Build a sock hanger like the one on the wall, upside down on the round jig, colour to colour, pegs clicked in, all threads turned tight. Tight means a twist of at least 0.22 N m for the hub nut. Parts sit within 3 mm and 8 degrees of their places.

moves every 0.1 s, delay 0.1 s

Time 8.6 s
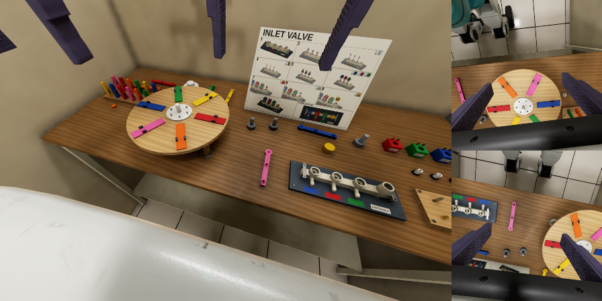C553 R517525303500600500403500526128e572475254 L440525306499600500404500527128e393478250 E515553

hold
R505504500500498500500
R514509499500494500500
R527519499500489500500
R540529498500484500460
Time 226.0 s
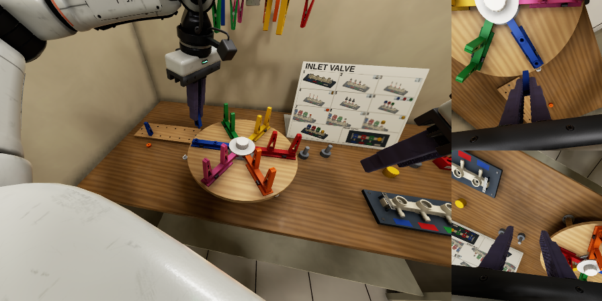C546 R576558292508593537401513490050e617498209 L483566343484598509452500412011e422508319 E528546

L518519488500484499500
L505516496500494499500
L501506499
hold
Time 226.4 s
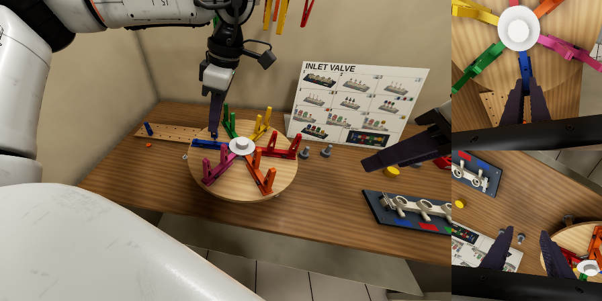C546 R576558292508593537401513490050e618498209 L494571335482598504481500402011e432507320 E528546

hold
L501506501
L501512500500499500500
L500514500
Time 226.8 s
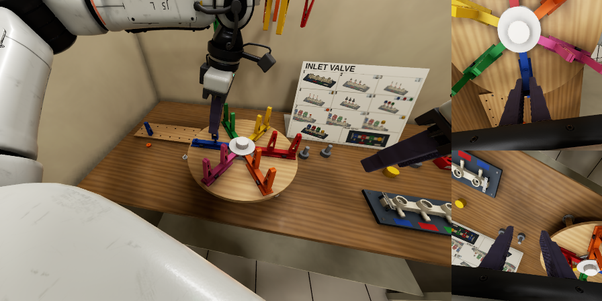C546 R576558292508593537401513490050e618498209 L494573335483598503482500402011e431507321 E528546

L500512500
L501515500
L501517500
L501515500
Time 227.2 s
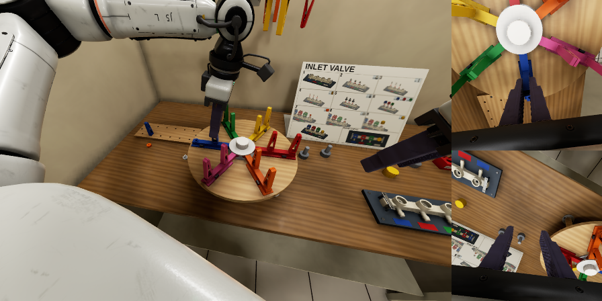C546 R576558293508593537401513490050e618498210 L494576336482598504482501402011e432509322 E528546

hold
hold
L501506500
L501500500
L501499500
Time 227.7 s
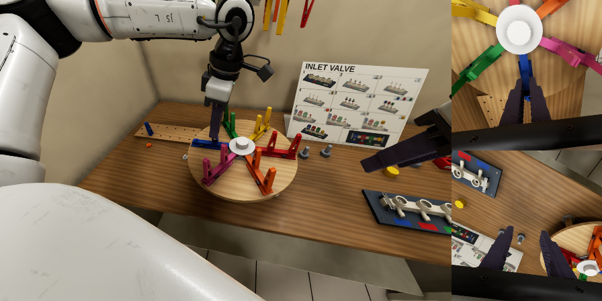C546 R576558292508593537401513490050e618498209 L494576335482598504482500402011e432509322 E528546

hold
hold
hold
L501499500500500499516
hold
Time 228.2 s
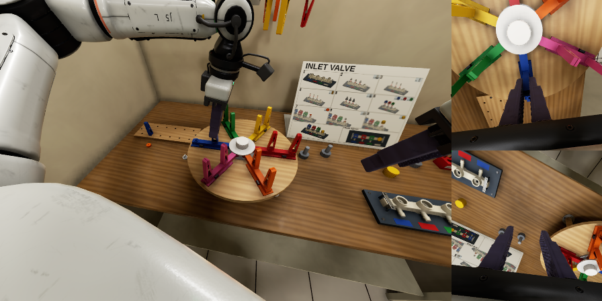C546 R576558292508593537401513490050e618498209 L494576335482598503482500402011e432509322 E528546

hold
hold
hold
hold
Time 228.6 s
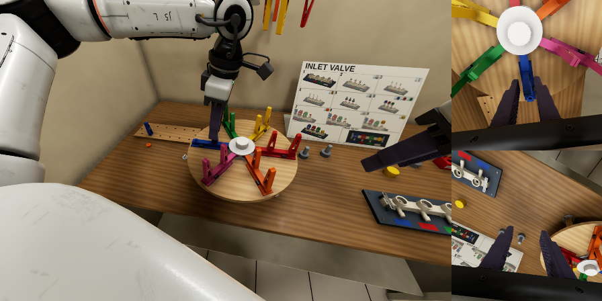C546 R576558293508593537401513490050e617498209 L494576335483598503482500402027e431509322 E528546

hold
hold
L500494499
L500488499
L500485500
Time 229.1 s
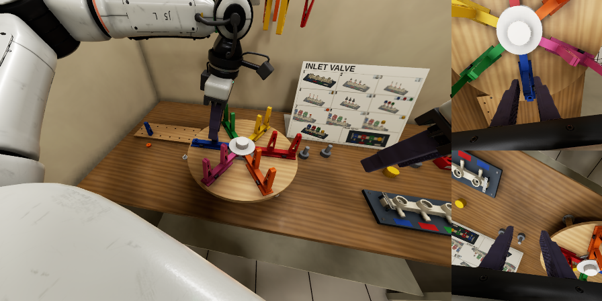C546 R576558292508593537401513490050e617498209 L494575335483598503482500402027e431509321 E528546

L500484501
L500483500e502491496
L499484500e502491496
L496487501500498500500
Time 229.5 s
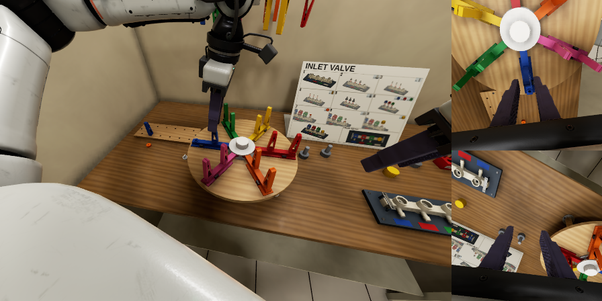C546 R576558292508593537401513490050e617498209 L494568335483599503482500402027e431506320 E528546

L493491501499496500500
L487497502500494499500
L480504504500490499500
L466510506500483498500
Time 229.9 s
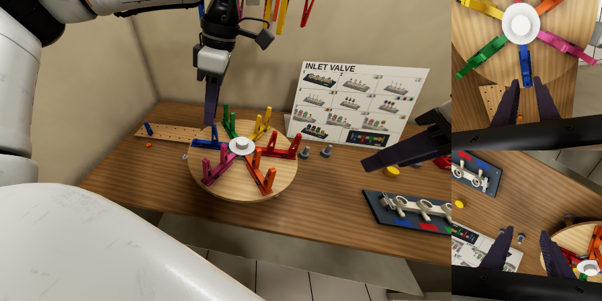C546 R576558292508593537401513490050e617498209 L491564336484599502488500401027e428505319 E528546

L454515509500476497500
L446517511500472497500
L443518514501470497500e452523481
L444518518501469497500e457523479
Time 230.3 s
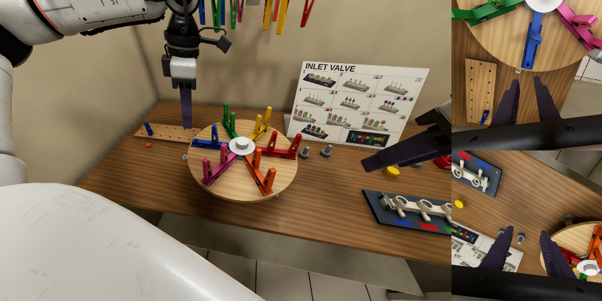C546 R576558292508593537401513490050e618498209 L472570340488599497522500402027e411513315 E528546

L447518523501469497500
L449518529502469498500
L451519534502469499500
L455518539503469499500
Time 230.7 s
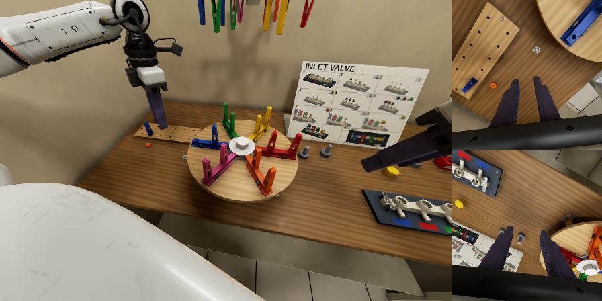C546 R576558292508593537401513490050e618498209 L448578350495600495564499424027e394524306 E528546

L458518543504469499500
L459517545504470499500
L462516543503473499500e506499506
L473515532503481500500e506496505
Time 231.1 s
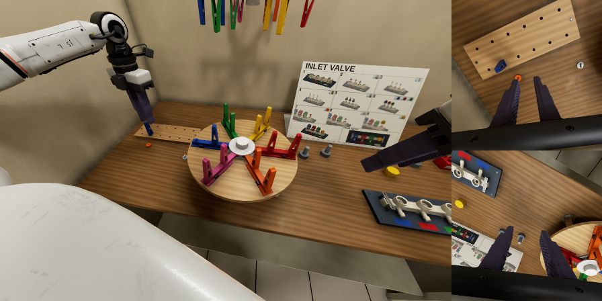C546 R576558292508593537401513490050e618498209 L428586367500600497592499462027e391528305 E528546

L485512519503488501500e504499504
L494506509
L499502504
hold
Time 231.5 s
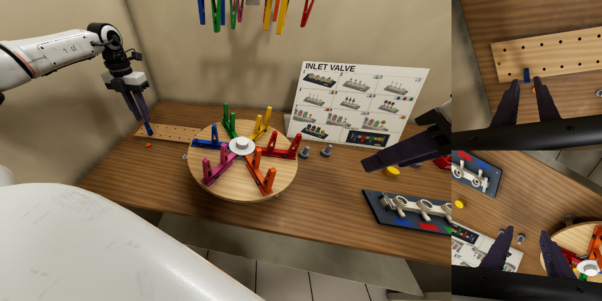C546 R576558292508593537401513490050e617498209 L420591376500600499598500482027e393528307 E528546

hold
hold
hold
L501506500
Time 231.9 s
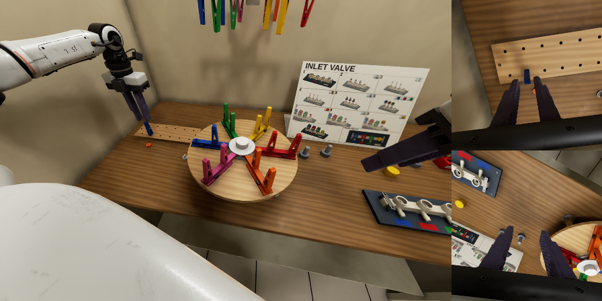C546 R576558292508593537401513490050e617498209 L420591377500600500598500482027e393528307 E528546

L501513500
L500519499
L500522499
L500520500
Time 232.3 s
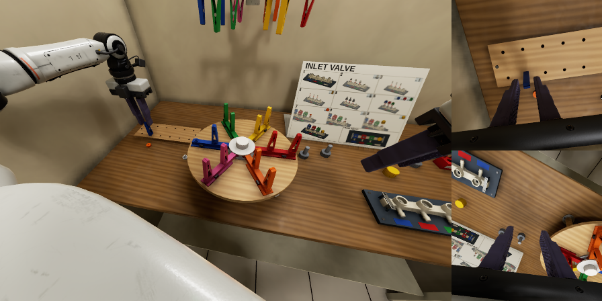C546 R576558292508593537401513490050e617498209 L420598377500600500598500481027e393529307 E528546

L500515500
L500508500
hold
hold
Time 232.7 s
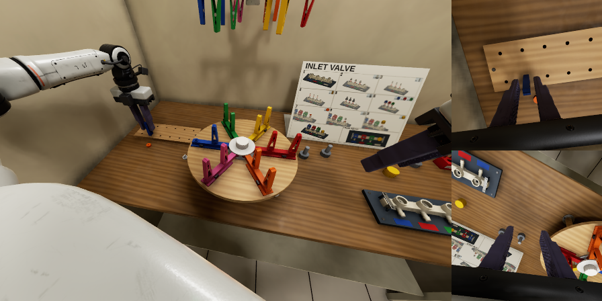C546 R576558292508593537401513490050e617498209 L420603377500600500598500481027e393531307 E528546

L501500500500500500473
hold
L500500500
hold
hold
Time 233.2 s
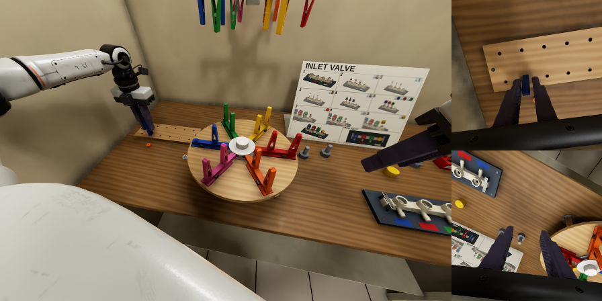C546 R576558292508593537401513490050e617498209 L420603377500600500598500481012e393531307 E528546

hold
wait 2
L500490500
L502479499500502500500
L513469492500510500500
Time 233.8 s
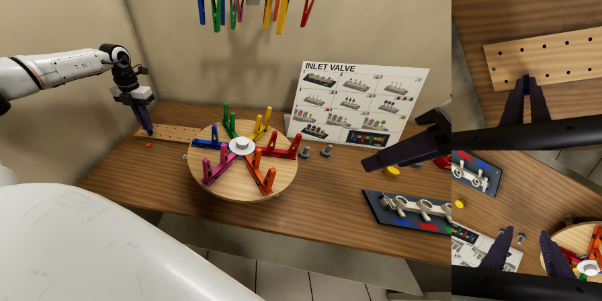C546 R576558292508593537401513490050e618498209 L420602377500600500598500481011e393531307 E528546

L525464483500519500500
L537468475500528500500
L545477470499534500500e502491500
L548481468499537500500e506487503
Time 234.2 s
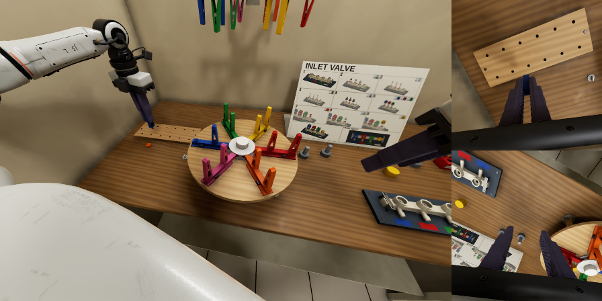C546 R576558293508593537401513490050e617498209 L430587370500600501590501456011e392528306 E528546

L549481467499538500500e509488506
L550481466499538500500e512488508
L549482467499537500500e516485510
L546482470499534500500
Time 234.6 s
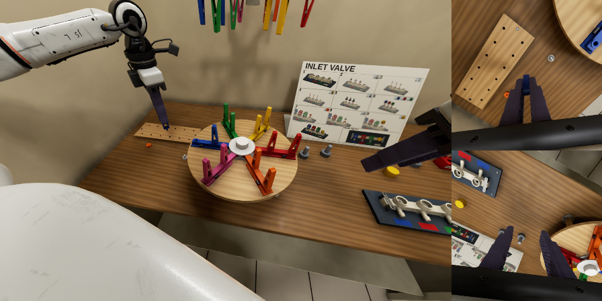C546 R576558293508593537401513490050e617498209 L452579356499600501551501414011e395523308 E528546

L542484473499531499500
L539486475499529499500
L535488477499527500500
L526496482499520500500
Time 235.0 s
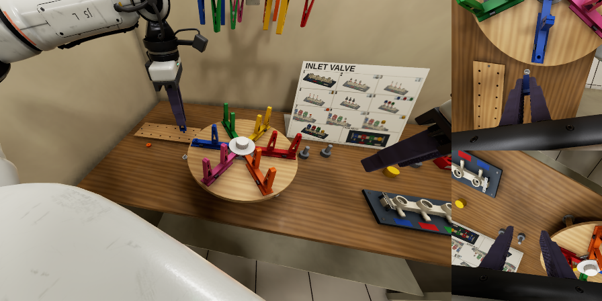C546 R576558292508593537401513490050e617498209 L471571344500600501504501400011e404516312 E528546

L517504489499513499500
L508504495
L502502499500501500500
L500500500500500500500
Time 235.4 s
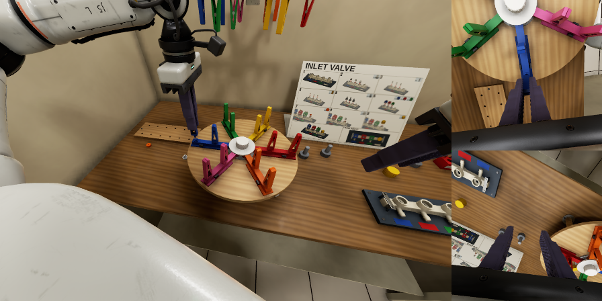C546 R576558292508593537401513490050e617498209 L479571338500600500482500402011e409514315 E528546

hold
L500501501e500497499
L500506501
L500511500
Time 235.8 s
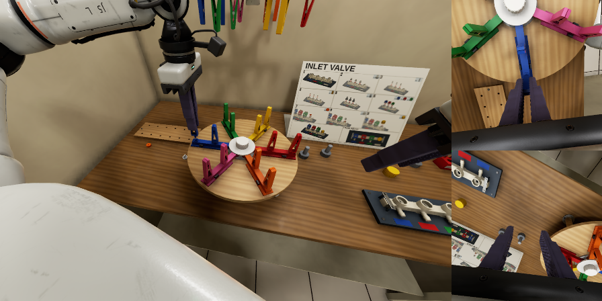C546 R576558292508593537401513490050e617498209 L479571338500600500482500402011e409514314 E528546

L500514500
L500513500
L500514500
L500517500
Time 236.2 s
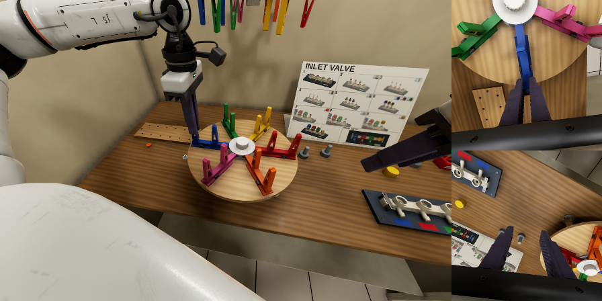C546 R576558293508593537401513490050e618498209 L479575338500600500482500402011e408515315 E528546

L500516500
hold
hold
L500506500
L500500500
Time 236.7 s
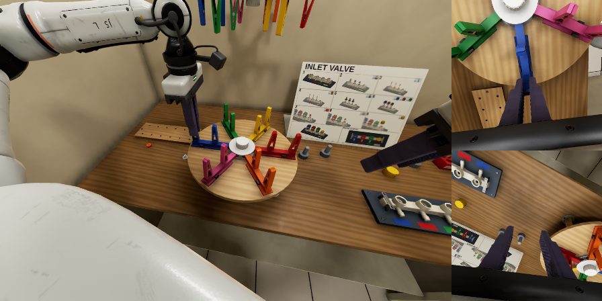C546 R576558293508593537401513490050e618498210 L479577339500600501482501402011e408516315 E528546

L500498500
hold
hold
hold
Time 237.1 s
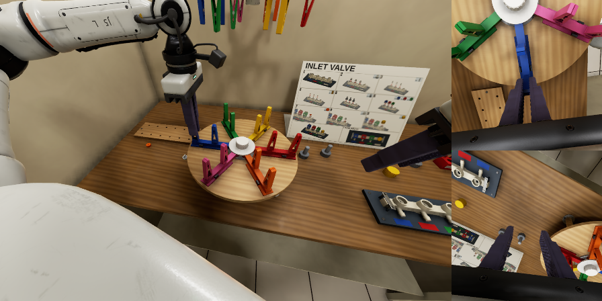C546 R576558292508593537401513490050e617498209 L479576338500600500482500402011e408516315 E528546

L500499500500500500517
hold
hold
hold
hold
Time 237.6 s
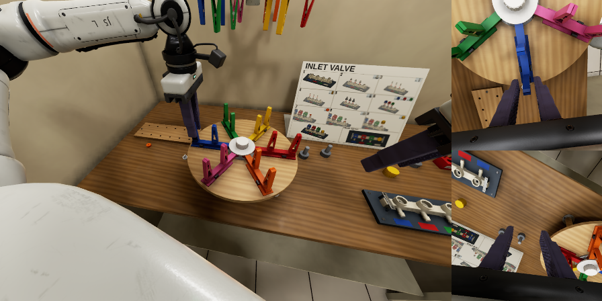C546 R576558292508593537401513490050e617498209 L479576338500600500482500402028e408516315 E528546

hold
L500490500
L500478500500500500540
L499461497500500500540e504484496
L496449493500500501540e504479493
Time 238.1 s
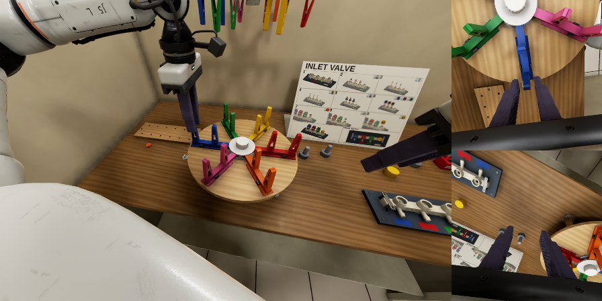C546 R576558292508593537401513490050e617498209 L479569338500600500482500402028e409515315 E528546

L489450480500500501540e496483489
L484459469500500500540
L484472472500500500540
L489484481500500500523
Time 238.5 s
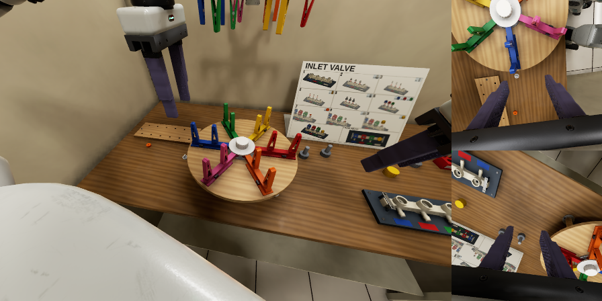C546 R576558293508593537401513490050e618498209 L474549329500600501482501402074e407507310 E528546

L495493491
L498498497
L500500500499500501500
L500501500
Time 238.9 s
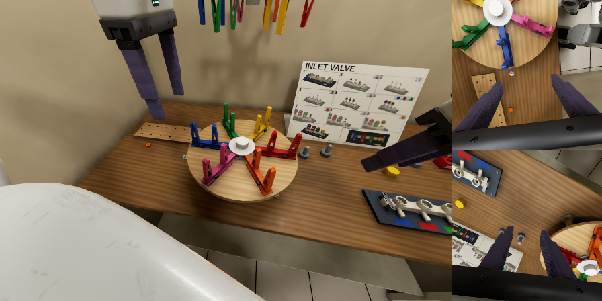C546 R576558292508593537401513490050e617498209 L472546325500600500482500402091e404507308 E528546

hold
hold
hold
hold
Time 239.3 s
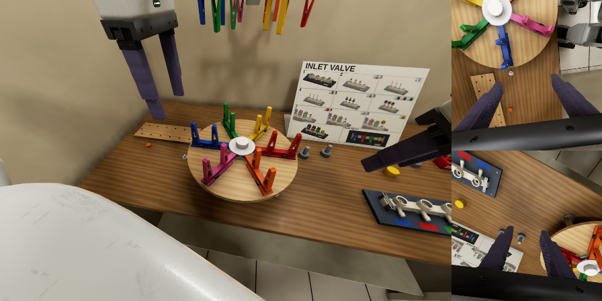C546 R576558292508593537401513490050e618498209 L472546325500600500482500402091e405507308 E528546

hold
hold
hold
hold
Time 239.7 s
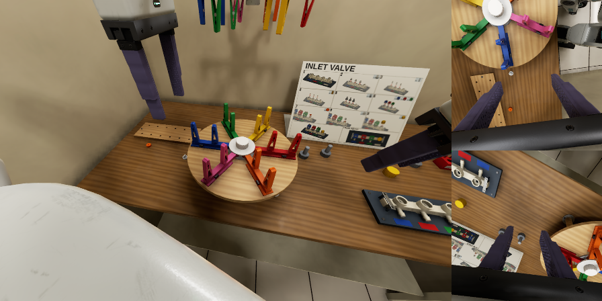C546 R576558292508593537401513490050e617498209 L472546325500600500482500402091e405507308 E528546

hold
hold
hold
hold
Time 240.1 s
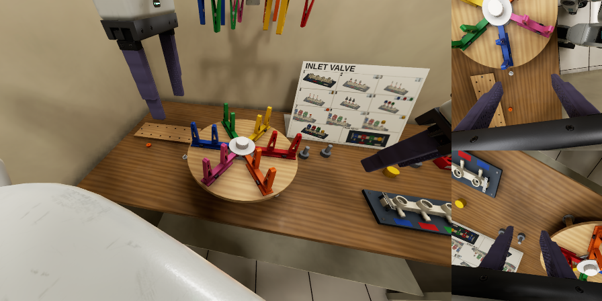C546 R576558292508593537401513490050e617498209 L472546325500600500482500402091e405507308 E528546

done
